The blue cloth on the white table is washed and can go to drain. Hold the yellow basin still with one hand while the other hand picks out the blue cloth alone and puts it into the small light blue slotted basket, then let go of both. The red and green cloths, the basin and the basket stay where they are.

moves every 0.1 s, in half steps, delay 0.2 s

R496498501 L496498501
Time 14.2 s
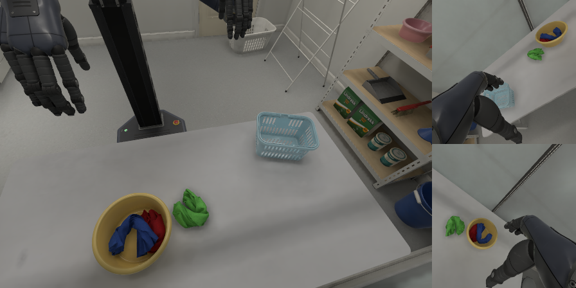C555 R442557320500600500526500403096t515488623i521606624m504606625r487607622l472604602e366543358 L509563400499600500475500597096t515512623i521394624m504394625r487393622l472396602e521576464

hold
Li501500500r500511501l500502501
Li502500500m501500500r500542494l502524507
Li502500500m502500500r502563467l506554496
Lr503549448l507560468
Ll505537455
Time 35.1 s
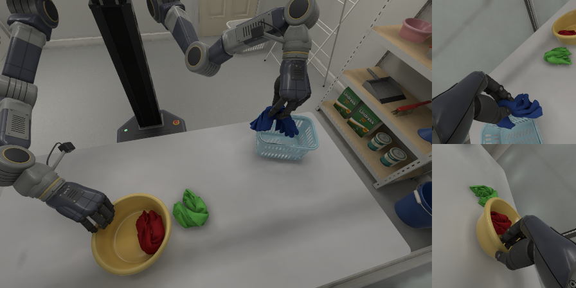C555 R432639285518596477596478482006t515534625i521556626m504554625r488554622l472551609e354603362 L552595350496600498492502600000t513465625i527451625m505448626r490457556l478458551e496587398

L561510543502500495500
L546512532502500495500
L533512524
L516506513501500497500
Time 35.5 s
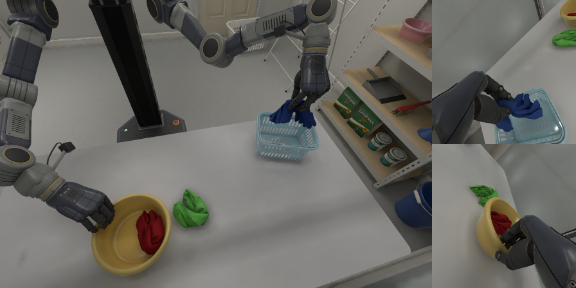C555 R432639285518596477596478482006t515534625i521556626m504554625r488554622l472551609e354603362 L566598359499600500492500600000t513465625i527451625m505448626r490457556l478458551e505585405

hold
hold
hold
hold
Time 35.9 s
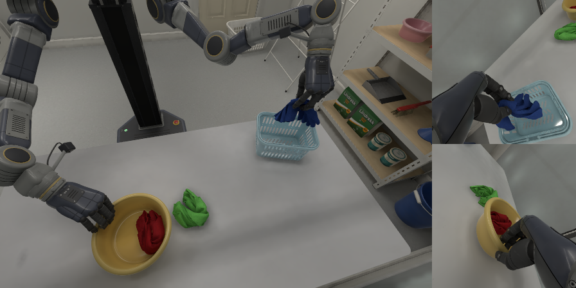C555 R432639285518596477596478482006t515534625i521556626m504554625r488554622l472551609e354603362 L569599361500600501492499600000t513465625i527451625m505448626r490457556l478458551e507584406

hold
L496498501
L494496500
hold
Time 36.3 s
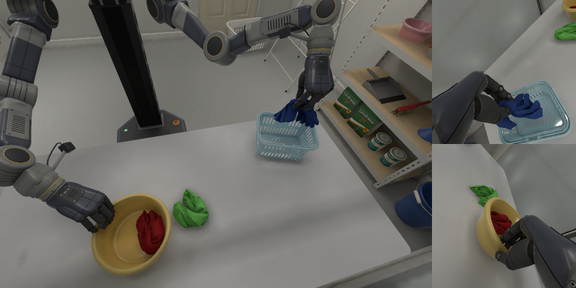C555 R432639285518596477596478482006t515534625i521556626m504554625r488554622l472551609e354603362 L569599361500600501492499600000t513465625i527451625m505448626r490457556l478458551e506584406

hold
hold
hold
hold
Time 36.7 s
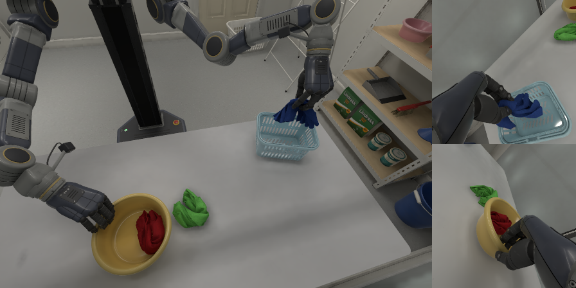C555 R432639285518596477596478482006t515534625i521556626m504554625r488554622l472551609e354603362 L568599361500600501492499600000t513465625i527451625m505448626r490457556l478458551e506585406

hold
hold
hold
hold
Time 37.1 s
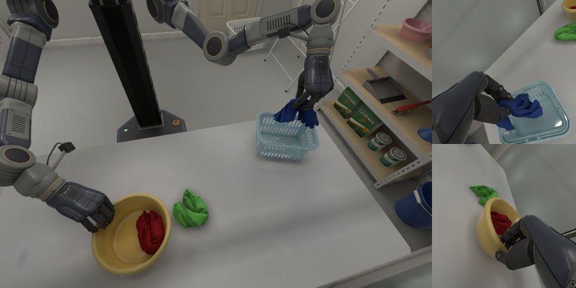C555 R432639285518596477596478482006t515534625i521556626m504554625r488554622l472551609e354603362 L568599361500600501492499600000t513464625i527451625m505448626r490457556l478458551e506585406

hold
hold
hold
hold
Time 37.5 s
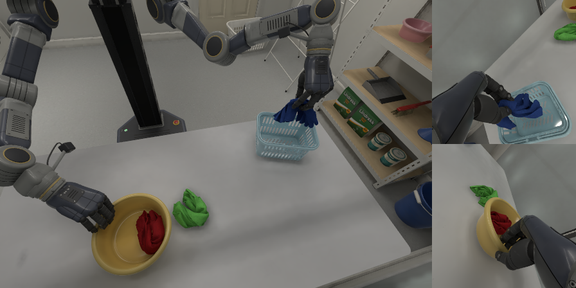C555 R432639285518596477596478482006t515534625i521556626m504554625r488554622l472551609e354603362 L568599361500600501492499600000t513464625i527451625m505448626r490457556l478458551e506585406

hold
hold
L499520503
L501544502
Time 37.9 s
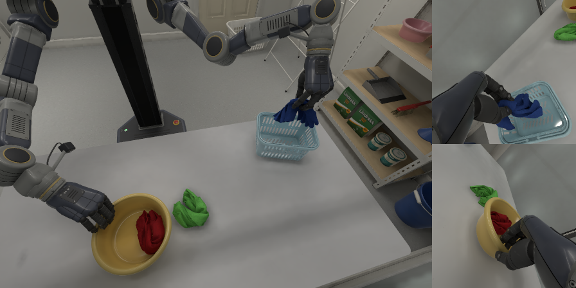C555 R432639285518596477596478482006t515534625i521556626m504554625r488554622l472551609e354603362 L568599361500600501492499600000t513465625i527451625m505448626r490457556l478458551e506585406

L501566502
L501578502499500498500
L499586503
L498588501
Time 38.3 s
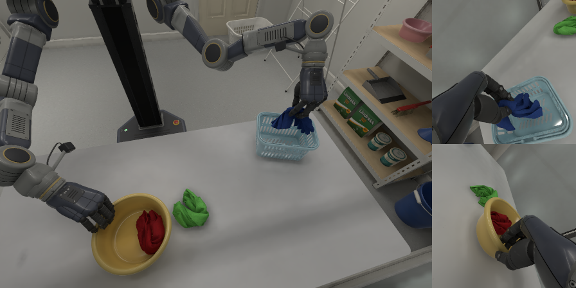C555 R432639285518596477596478482006t516534625i521556626m504554625r488554622l472551609e354603362 L569613361500600500492500600000t513464625i527451625m505448626r490457556l478458551e504593406

L498586501e481544505
L496584501e482538505
L496572501e485532506
L498560501
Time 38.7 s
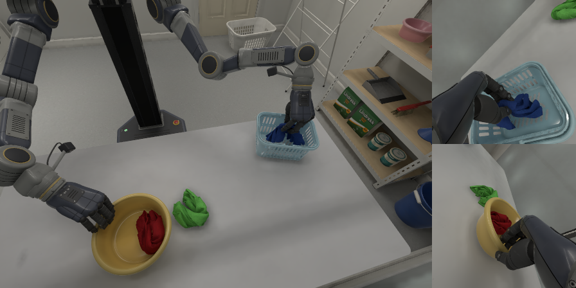C555 R432639285518596477596478482006t516534625i521556626m504554625r488554622l472551609e354603362 L569632361500600500492500600000t513464625i527451625m505448626r490457556l478458551e501603408

L499544503
L497532503
L496516501
hold
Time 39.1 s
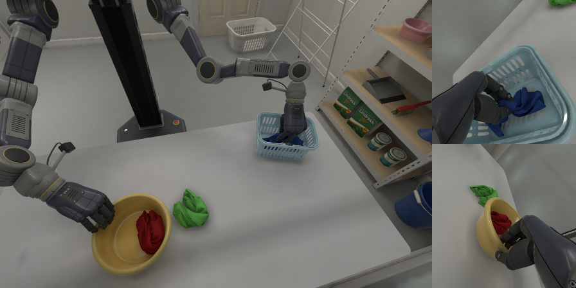C555 R432639285518596477596478482006t516534625i521556626m504554625r488554622l472551609e354603362 L569643361500600500492500600000t513464625i527451625m505448626r490457556l478458551e499608409

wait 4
L498498501t505471488i493510496m500513492r500500501
Lt503488495i496498500m501499497r500502503l501502502
Lt502509499i498482501m501483499r500501505l501502506
Lt501517499i500478499m500480499r500501505l501502508
